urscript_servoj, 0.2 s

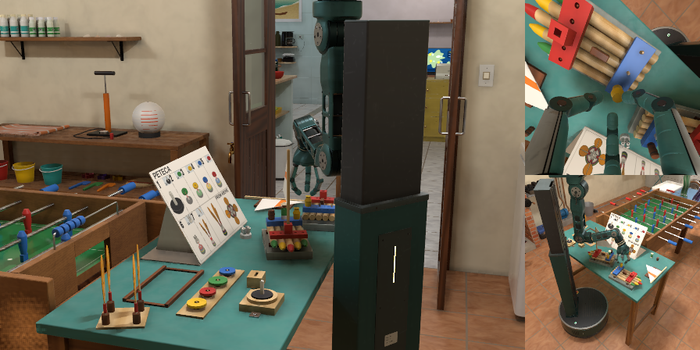R joints 16 -10 119 -18 -72 -152, 364 -114 126, 3 -1 -100, -73 68 -3, 34, tips 0 -25 152, 22 13 152, -22 13 152. Torso joints 828. Base. Camera -1272 1100 668, 82 -52 -23, -54 -84 -1
servoj([0.2715, -0.1739, 2.0819, -0.3224, -1.2509, -2.6575])
rq_move(197)
set_thumb([0.000, -0.025, 0.152])
set_index([0.022, 0.013, 0.152])
set_middle([-0.022, 0.013, 0.152])
set_torso([0.828])
set_base([0.000, 0.000, 0.0000])

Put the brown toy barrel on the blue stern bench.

servoj([0.2010, -0.0480, 2.0742, -0.3307, -1.3853, -2.6674])
